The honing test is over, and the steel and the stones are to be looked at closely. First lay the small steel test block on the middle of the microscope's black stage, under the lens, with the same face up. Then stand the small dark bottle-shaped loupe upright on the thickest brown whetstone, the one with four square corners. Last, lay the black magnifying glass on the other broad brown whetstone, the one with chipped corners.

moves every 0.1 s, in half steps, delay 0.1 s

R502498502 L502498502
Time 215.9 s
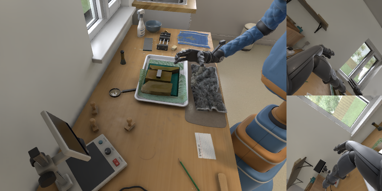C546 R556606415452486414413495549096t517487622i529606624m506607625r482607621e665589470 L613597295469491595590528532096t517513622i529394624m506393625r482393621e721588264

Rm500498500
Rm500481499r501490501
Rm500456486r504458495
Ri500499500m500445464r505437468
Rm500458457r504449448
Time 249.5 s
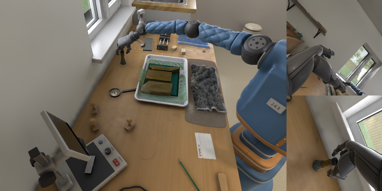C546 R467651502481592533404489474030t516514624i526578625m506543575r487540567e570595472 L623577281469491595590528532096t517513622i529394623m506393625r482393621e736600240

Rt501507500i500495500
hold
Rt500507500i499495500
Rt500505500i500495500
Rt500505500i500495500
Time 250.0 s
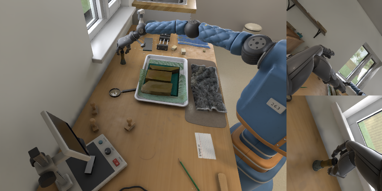C546 R467651502481592533404489474020t517521624i526573625m506543575r487540567e570595472 L623577282469491595590528532096t517513622i529394623m506393625r482393621e736600240

Rt500505500i500495500
Rt500505500i500495500
Rt500505499i500495500
Rt500505500i500495500
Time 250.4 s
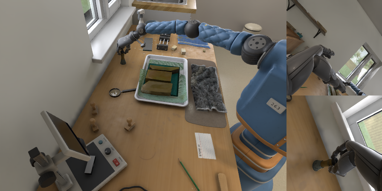C546 R467651502481592533404489474010t517528624i525566625m506543575r487540567e570595472 L623577282469491595590528532096t517513622i529394623m506393625r482393621e736600240

Rt500505500i500495500
Rt500503499i500497499
Rt501508497i499492497m500500498r500500498
Rt502513495i499487495m500500497r500500497
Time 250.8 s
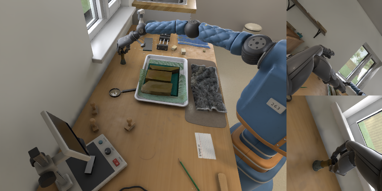C546 R467651502481592533404489474008t517529624i525564625m506543575r487540567e570595472 L623577281469491595590528532096t517513622i529394623m506393625r482393621e736600240

Rt502514496m500500497
Ri499487496m500500497r500500497
Rm500500497r500500497
Rm500500497
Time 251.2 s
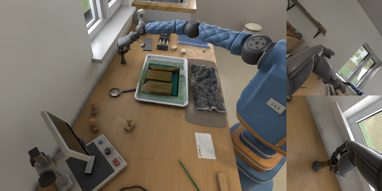C546 R467651502481592533404489474006t516531623i525563624m506544570r487540562e570595472 L623577282469491595590528532096t517513622i529394623m506393625r482393621e736600240

Rm500500497r500500497
hold
R508486497m500500497r500501497
R518468496
R528450494m500500497r500501498
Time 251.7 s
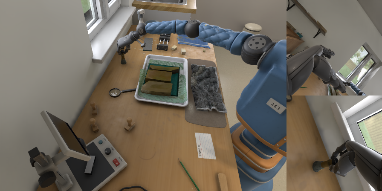C546 R468650502481592533404490474006t516530623i525563624m506544566r487541559e573592475 L623577282469491595591528532096t517513622i529394623m506393625r482393621e736600240

R533438494
R543430486 L506498499
R555428475500498500500t504513497m500501499r500501499
R570440461500494500500
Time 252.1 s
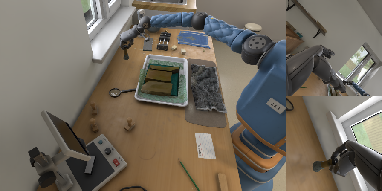C546 R474639500480592533404489474006t516530623i525563625m506544564r487542557e581585480 L623577282469491595590528532096t517513622i529394623m506393625r482393621e736600240

R580462445500490500500
R586484432500488498500
R587498426498488498500
R584502429498488500500
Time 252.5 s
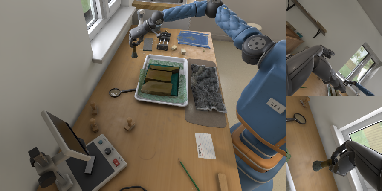C546 R492630487478592533406490467007t516530623i525563625m506545563r486543556e602569487 L624576282469491595591528532096t517513622i529394623m506393625r482393621e736600240

R578502433498488500500
R574502436498488498500
R569502439500488498500
R563500443500490498500
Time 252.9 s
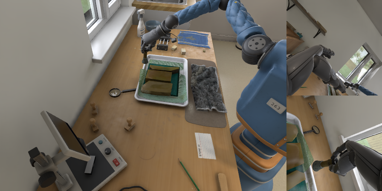C546 R509631473475592530410489459007t516530623i525563625m506545563r486543556e614562488 L624576281469491595591528532096t517513622i529394623m506393625r482393621e736600240

R558500450498492498500
R553502455498492500500
R547504460500492500500
R542510466500494498500
